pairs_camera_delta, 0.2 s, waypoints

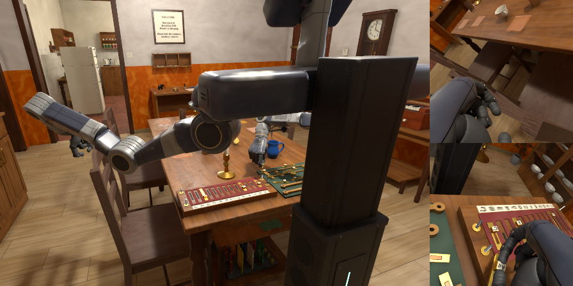R 223 114 1173, 7 95 30, -46 30 -83, 2, tips 18 34 106, 21 56 108, 7 45 63, -10 42 57, -22 41 51. L -482 44 905, 2 93 36, -16 36 -92, 13, tips 17 -27 107, 17 -67 108, 6 -43 74, -10 -40 66, -21 -39 60. Base. Camera 1375, -1 -93 -36

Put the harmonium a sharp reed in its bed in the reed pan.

R: position x=-33 y=+20 z=-48 rotation rx=-2.4 ry=-18.9 rz=-9.3 grip=-2 thumb thumb_x=+1 thumb_y=+5 thumb_z=-3 index index_x=+0 index_y=-10 index_z=-6 middle middle_x=+0 middle_y=+0 middle_z=+0 ring ring_x=+0 ring_y=+2 ring_z=-1 little little_x=+1 little_y=-1 little_z=+0 | L: position x=+0 y=+0 z=+0 grip=+1 thumb thumb_x=+0 thumb_y=+0 thumb_z=+0 index index_x=-1 index_y=+0 index_z=+0 middle middle_x=+0 middle_y=+0 middle_z=+0 little little_x=+0 little_y=+0 little_z=+0 | base forward=+0 left=+0 turn_left=+0.0
